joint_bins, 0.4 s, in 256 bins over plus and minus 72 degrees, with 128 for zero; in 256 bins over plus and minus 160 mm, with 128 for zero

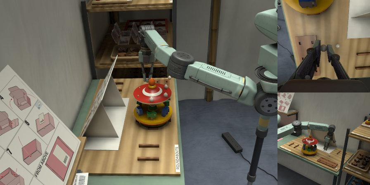R joints 32 105 97 59 78 101 24, 553 -538 139, 7 15 -99, 92 -40 1, 16. Torso joints 608. Base. Camera 933 808 916, -20 -83 -53, -96 27 -6

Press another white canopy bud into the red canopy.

104 139 117 157 120 132 131 19 128 128 128 128
